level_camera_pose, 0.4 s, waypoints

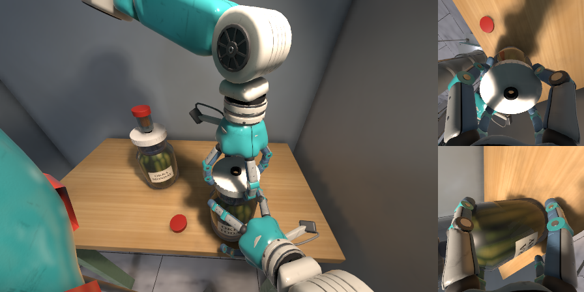R 49 346 178, -32 56 77, -50 59 -63, 126, tips 0 -77 121, 75 0 122, 0 75 122, -80 0 120. L 36 232 207, -1 100 0, -28 0 96, 88, tips 0 52 123, 52 0 123, 0 -49 123, -49 0 123. Base. Head 40 38. Camera 1185, 0 61 79, 100 0 0
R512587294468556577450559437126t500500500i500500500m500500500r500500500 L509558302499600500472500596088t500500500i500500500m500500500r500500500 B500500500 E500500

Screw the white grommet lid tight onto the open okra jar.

R513588294469557576451559436124t500515506r532500509 L509558303500600500556500583072t500488500i479499499m501519498r520499498
